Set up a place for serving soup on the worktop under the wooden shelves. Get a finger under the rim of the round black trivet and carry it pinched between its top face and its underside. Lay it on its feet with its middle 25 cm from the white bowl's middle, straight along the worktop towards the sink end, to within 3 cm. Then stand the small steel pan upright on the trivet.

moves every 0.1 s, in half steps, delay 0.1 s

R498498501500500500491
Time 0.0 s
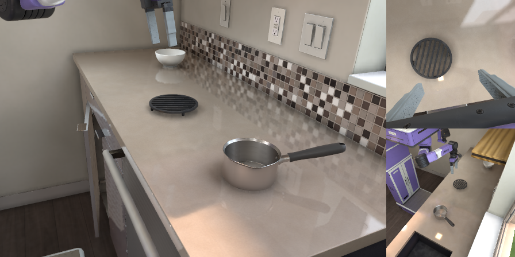C526 R478556507517598495549487414110e469494425

R501504504504502502500
R504512512512506506478
R506522518520512510500
R510532523527514512488
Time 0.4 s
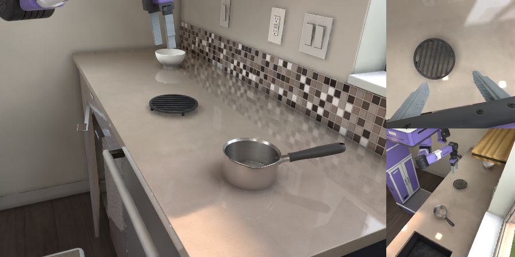C526 R478557508515599499547492412088e469497424

R511536524531514514500
R510538525531516514488
R510540525530516512500
R510540525530514512487
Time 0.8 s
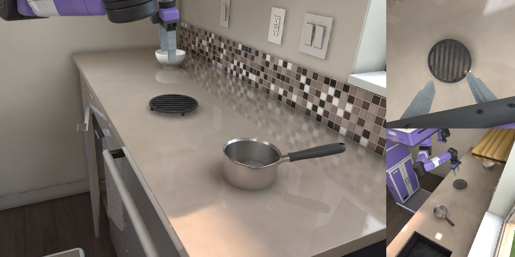C526 R481566514505597522535519408064e467512417

R512540526531514514500
R514540527531516514486
R515544529530516512500
R516548531528516514497
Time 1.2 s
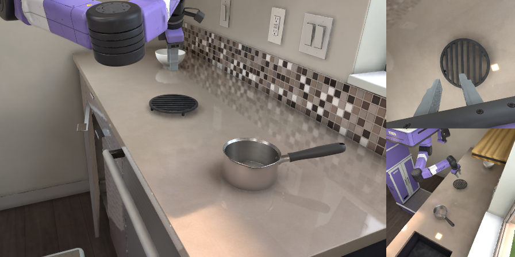C526 R484576520499590544521543412037e462531411

R520556532528514514500
R521564534527514512500
R516560528519510508500
R511544517511506504500
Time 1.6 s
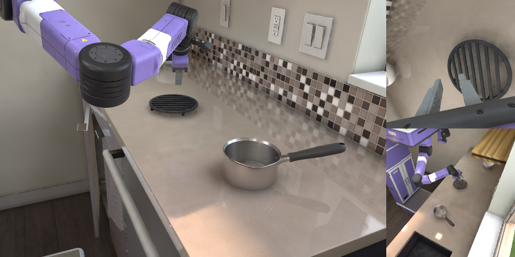C526 R489590527496579562506562422034e455551410

R503526508
hold
hold
R500496500
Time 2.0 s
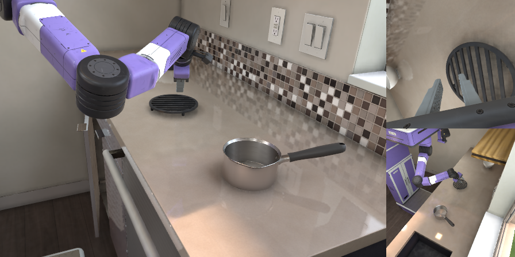C526 R490595529496577564504564423034e453558411

hold
hold
R498496501
hold
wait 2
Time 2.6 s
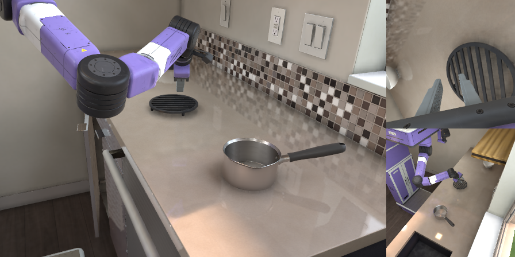C526 R490594529496577564504564423034e453558411

R497506502
R496518505
R495530509
R496538511
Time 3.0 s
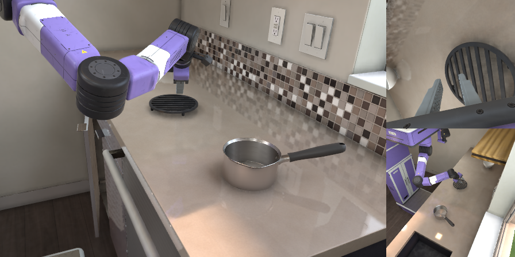C526 R490597530496577564505564423034e453559412

R496536508
R498526504e489524506
R498520501e491520505
R500514500
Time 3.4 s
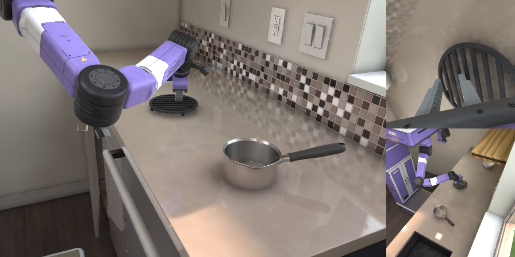C526 R489605531496577564504564424034e451564414

R500512500
hold
hold
R498512491500504500500
R496512478502508499500
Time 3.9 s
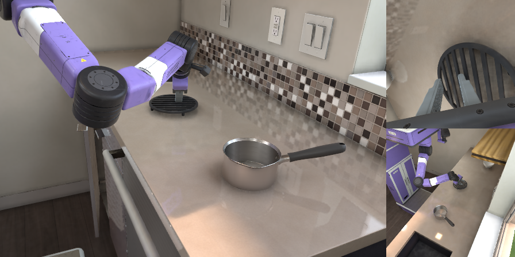C526 R489605531496576564505565424032e451565413

R493512455500514500500
R491512439503520500500
R489510430504524502500
R488510429504524502500
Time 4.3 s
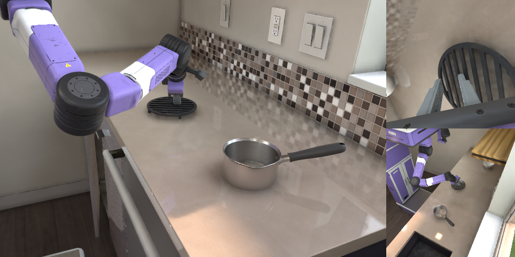C526 R488605522504574567497567426032e440567406

R488510429503524500500
R488510426503524500500
R490510429503522500500
R490510432500522500500
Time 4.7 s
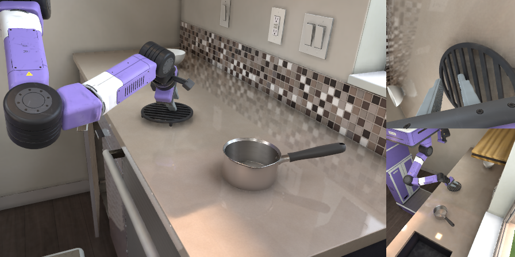C526 R486605508516571569484571431031e419570398

R488510429500522500500
R487510424500524500500
R488510426501524502500
R489510430500522500500
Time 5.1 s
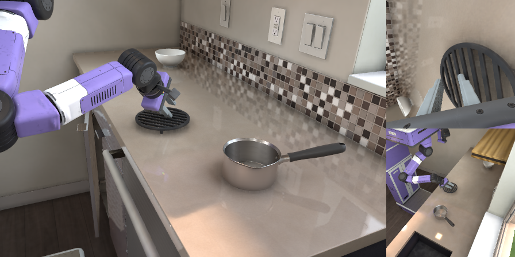C526 R484604493529567568474574438031e399571394

R488510429500522500500
R487510424500522500500e409500507
R486510420500524500500
R485508418502526499500
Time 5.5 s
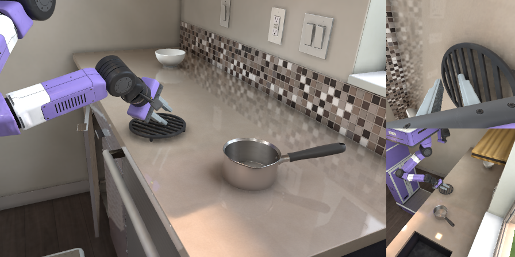C526 R481604479541564565466577446031e379571394

R485508418502526499500
R487508424500524500500
R489508443498518501500
R491508462498510501500
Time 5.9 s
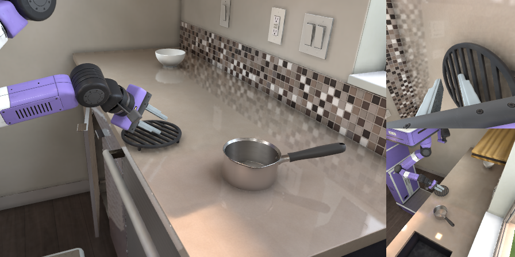C526 R478604463554561558459579456032e361570399

R494508476
R497508487497504502500
hold
hold
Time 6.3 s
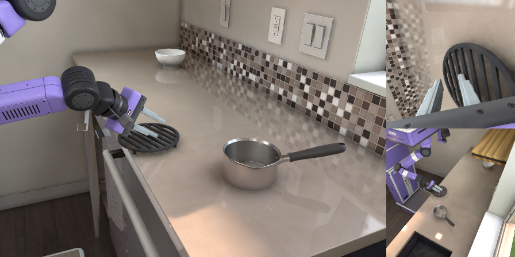C526 R477604459557560556457580458032e356570400

R498494491498500501500
R493480491502500499500
R466478489510500490500e439502535
R437486483518500481496e392512573
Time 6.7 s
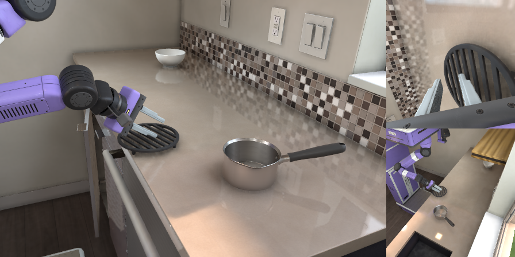C526 R477602458557559556457580459034e355569400

R427492481521500478500e387504583
R428496482520500480500e406464552
R430498481520498480500e428412505
R432504477518498481500e451392480
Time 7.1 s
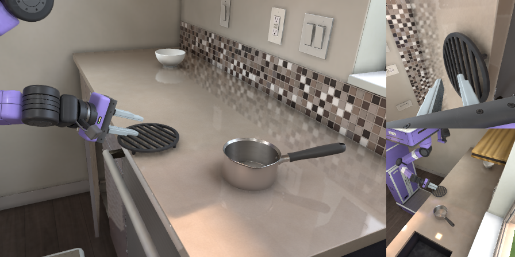C526 R462600454565541563470591471030e332567415

R439510474518500481500e472418484
R461526469521500478500e496488498
R483540465521500478500e511544511
R496538472517500482500e518558514
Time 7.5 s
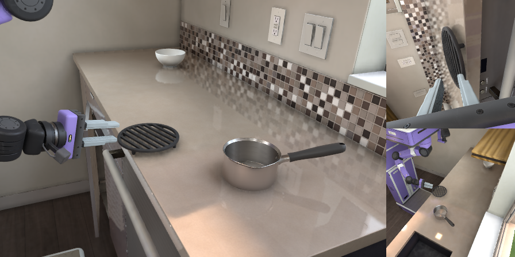C526 R449604448570522568484598485030e325552413

R499526483509500488500
R501512492504498495500
hold
R501500502500500500500
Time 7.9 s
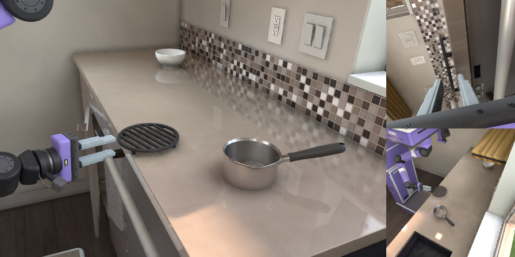C526 R449610444572509569494600494030e328561415

hold
hold
R508498507
R514498512
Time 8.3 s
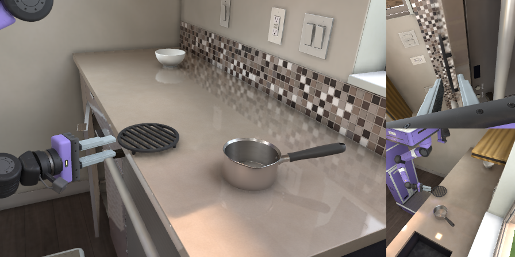C526 R449610444572509569494600494030e328562415

R521500517
R525500519
R519500515
R513498510
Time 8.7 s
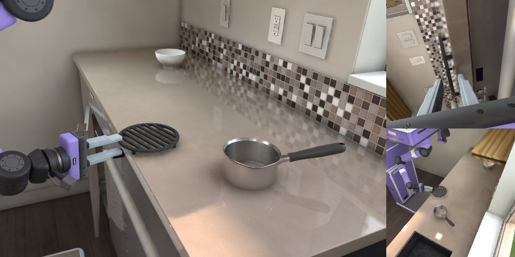C526 R453610447571509569494600494030e331564414

R509498508
R506498505
hold
hold
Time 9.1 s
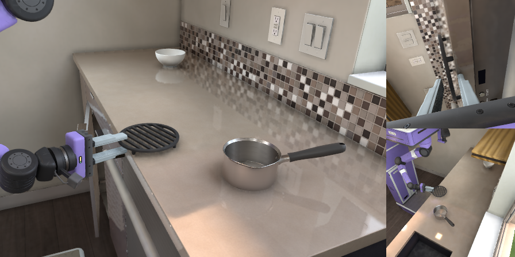C526 R455610449571509569494600494030e332564413

R500498500500500500470
hold
hold
hold
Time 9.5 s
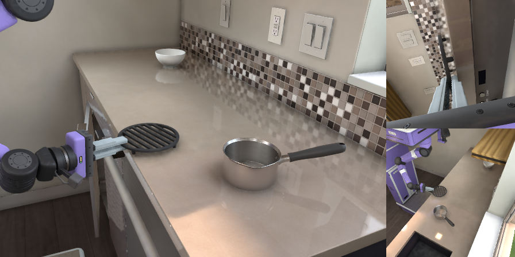C526 R456610449571509569494600494008e332564413

hold
hold
hold
R500500503
R500502503
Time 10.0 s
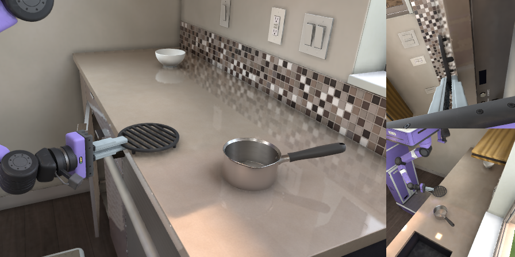C526 R456610449572507569494600495008e333565413

hold
hold
hold
R502488503
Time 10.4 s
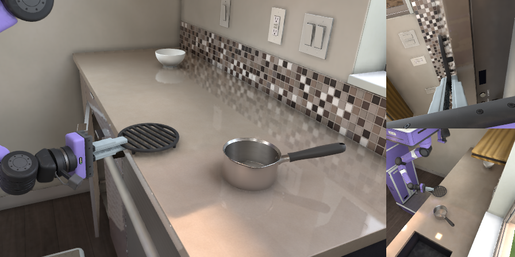C526 R455610449572507569495600495008e332566414

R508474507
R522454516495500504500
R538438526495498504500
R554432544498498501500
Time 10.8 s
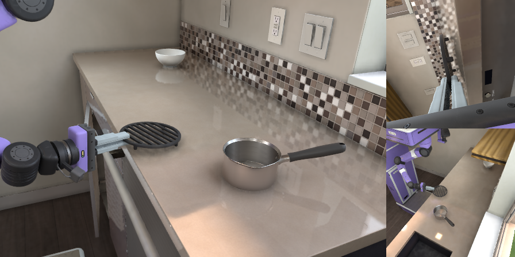C526 R458605450572511569492599493007e333561410

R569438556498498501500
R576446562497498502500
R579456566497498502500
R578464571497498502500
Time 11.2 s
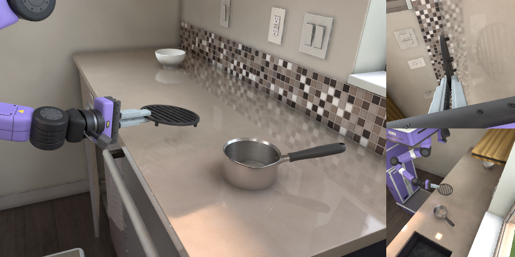C526 R472593461570517569488599488007e346554397

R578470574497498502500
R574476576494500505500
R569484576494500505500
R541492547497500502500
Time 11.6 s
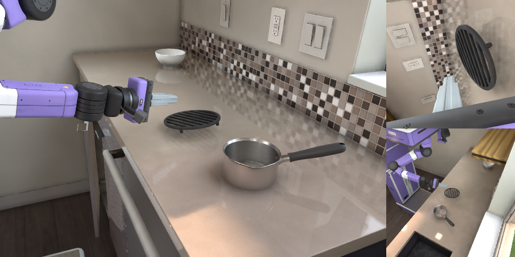C526 R489587477568523570484597484000e376546384

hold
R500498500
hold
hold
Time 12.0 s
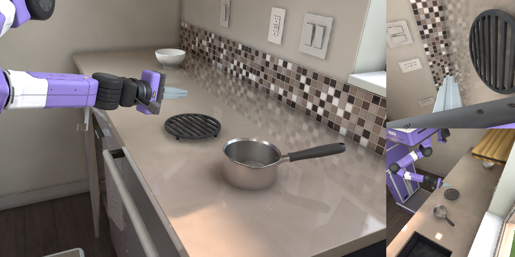C526 R495586483568524569483597482000e388544382

R501500502494496505510
R504502502486492511513
R505504504481488515500
R504506502477486516508
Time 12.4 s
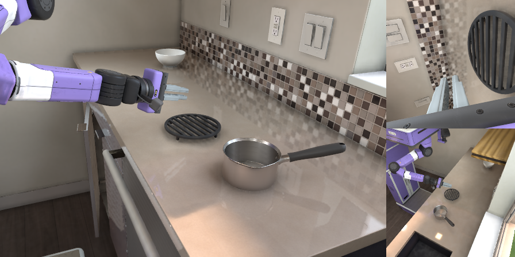C526 R495586483565531570480595477013e394535380

R501506502473484518500
R500506500475484520508
R504506502475486520500
R507504502477486516500
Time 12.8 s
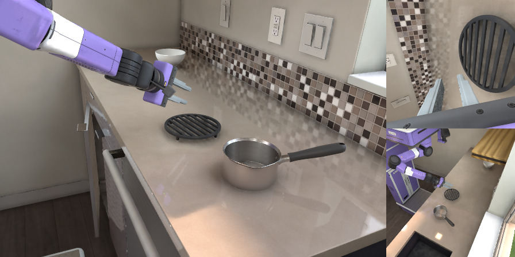C526 R496588483553549570472587460029e413507382

R506500501485490509500
hold
R498498501
hold
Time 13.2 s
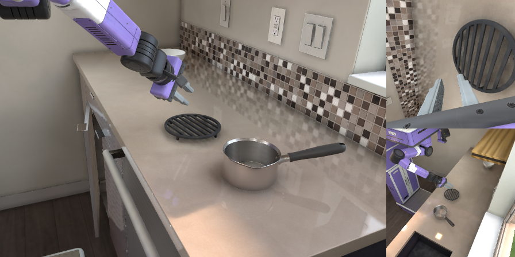C526 R497589483542563566468578446029e425492390

hold
hold
Re495506496
hold
Re495508494
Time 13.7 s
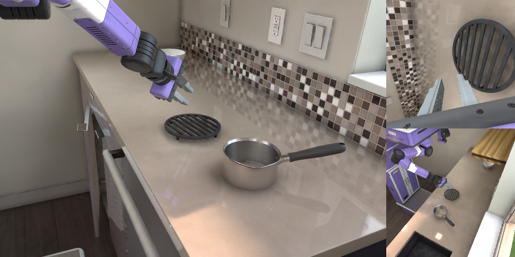C526 R497589483542563566468578446029e424492389

hold
Re495512494
Re495516494
Re489522489
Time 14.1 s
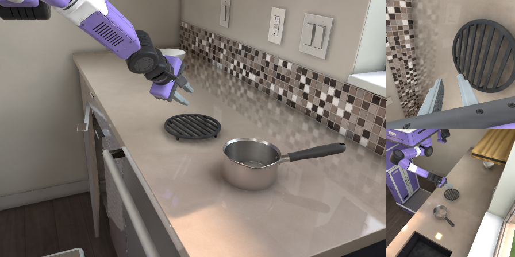C526 R497589483542563566468578446029e423494388

R510502503495498504505e497532490
R526510505486492511500e528532504
R529516505483490513500e541518511
R519522505489494509500
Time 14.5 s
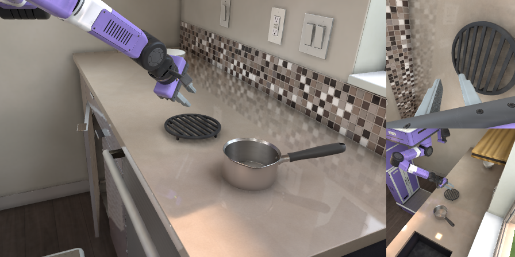C526 R500590484537567564467574441034e424500387

R510520503
hold
R500500500499500498500
hold
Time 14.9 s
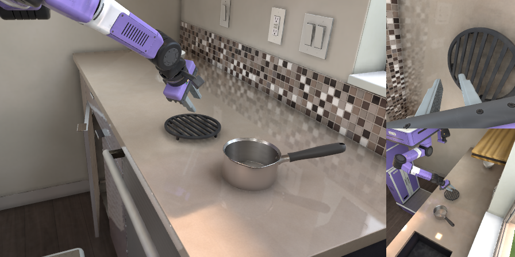C526 R503594484533572561465570437034e430502389

hold
R497508502
R497520502
R497532502
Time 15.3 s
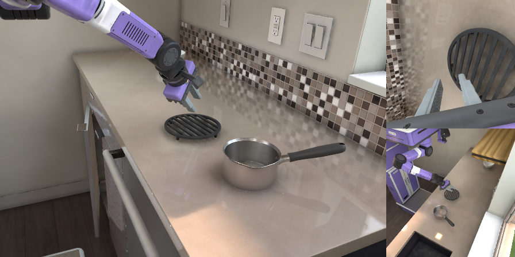C526 R503595484533572561466569437034e431501390

R498540504
R498536504
R498528501
R500520500e497532492
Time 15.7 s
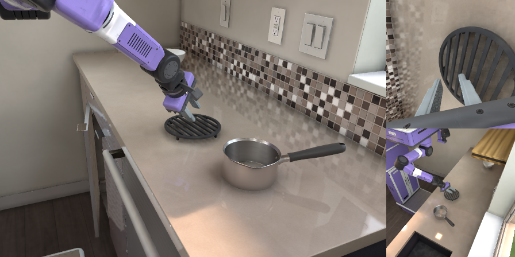C526 R502603485533572561466570437034e435504391

R499518498e491536489
Re500522497
R500518500
hold
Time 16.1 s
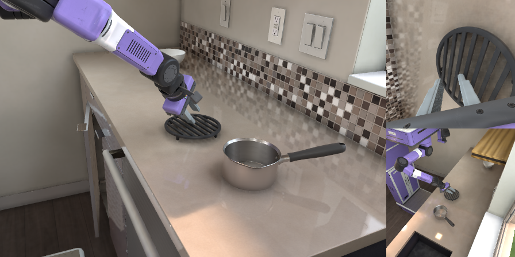C526 R502605485534571561466570437031e434508390

hold
R497518490501498502500
R494516479503498500500
R487516457503496498500
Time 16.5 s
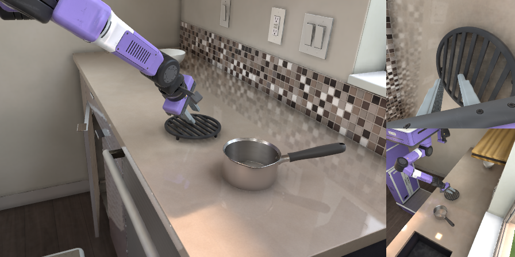C526 R502605485533571562467571437030e433509389

R479514440503494498500
R477512437506494498500
R478512439508492497500
R477512442508492497500
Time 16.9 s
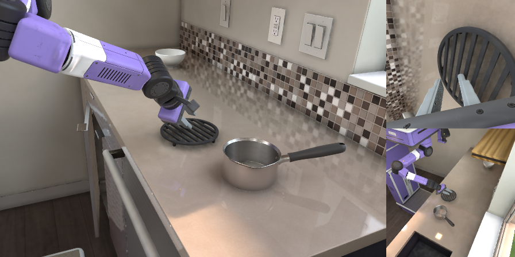C526 R499604474533567567471574440031e414525382

R479510440508494497500
R479510438506494498500
R480512435506494498500
R479512433506494498500
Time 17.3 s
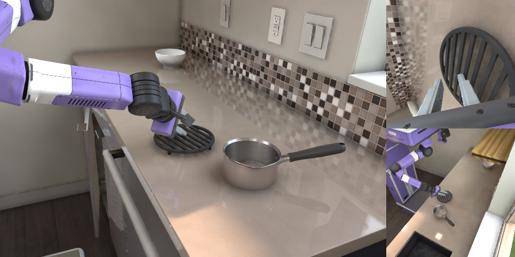C526 R495604462531560574477580445031e398539381

R477510432504494499500
R479510433503494498500
R478512436503494498500
R479510433504494499500
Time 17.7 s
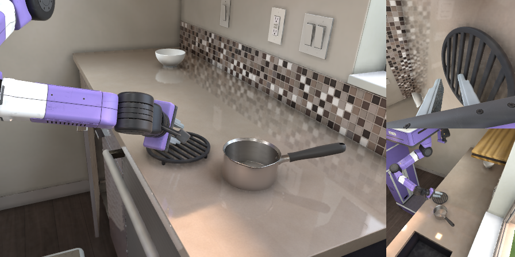C526 R491604449529553579482585450031e389547382

R479510430504494499500
R479510430504492499500
R479508433504494499500
R482508448502496499500
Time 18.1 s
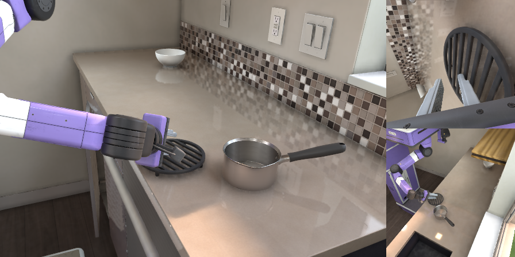C526 R487603438527547584486588455031e387551384

R489508466
R492510481496498501500
hold
hold
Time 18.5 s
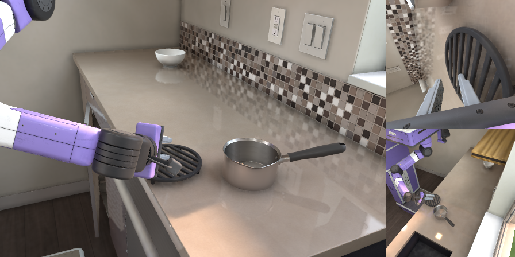C526 R484603430524543587489590458031e387552384

R493510491
R489506489
R489494489496506501500
R491484495499510498500
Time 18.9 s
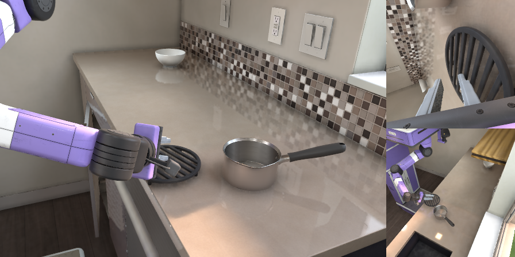C526 R484603428525544586488590458033e386552384

R484480492506518495500
R473482485509526493500
R467490483511530491500
R467498483513532490497
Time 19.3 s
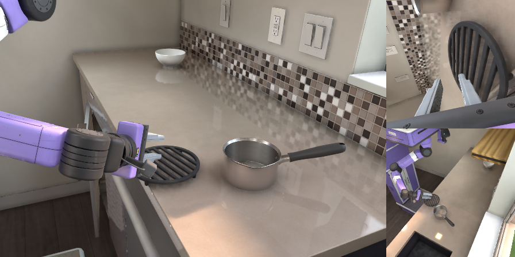C526 R479600426540538583485592464034e373554386

R465500481513530490500
R464500480511530491500
R464500480512530493500
R464500480513530490500
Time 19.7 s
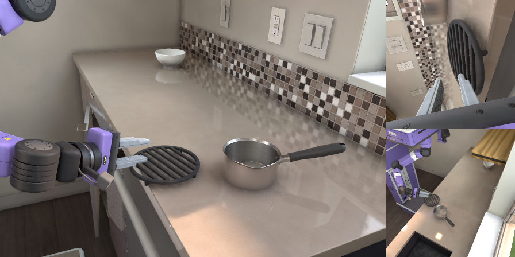C526 R472600421562528574485596477031e353561396

R462502481513530490500
R464506480513528490497
R469524486513524490500
R475542491511518491500e476534551
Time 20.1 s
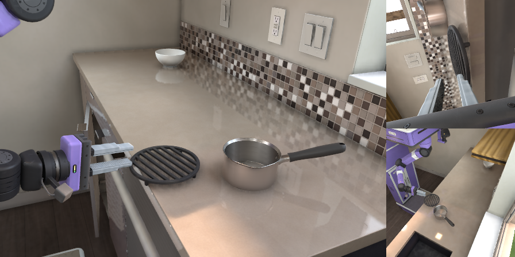C526 R464602417578516560488599490028e338569411

R485542497507508492500e494520525
R493534501504502495500e506514511
R497518502
hold
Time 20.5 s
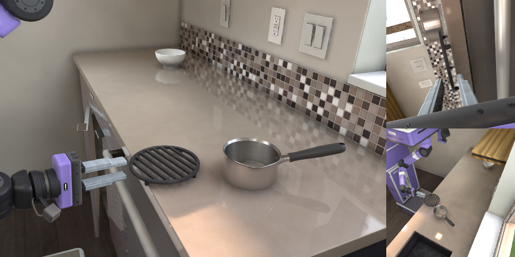C526 R461610416583508556493600495028e335575419

hold
hold
R511498501
R522498503
R531500504
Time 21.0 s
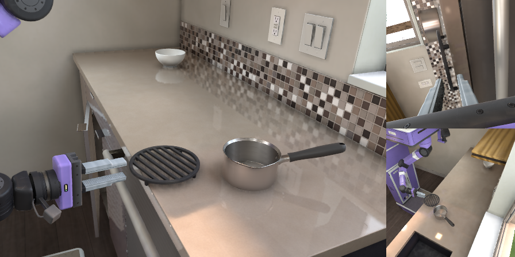C526 R462610416583509556493600495028e336575419

R534500501
R530500502
R520498502
R512498503
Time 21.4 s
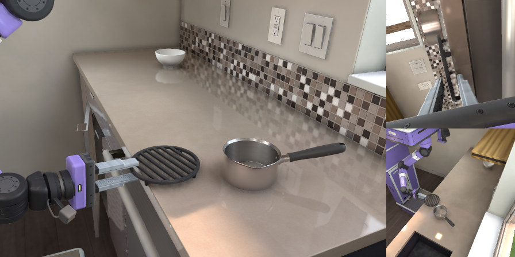C526 R468611417582509556493600495028e341577416

R508498501
hold
hold
R498498501500500500472
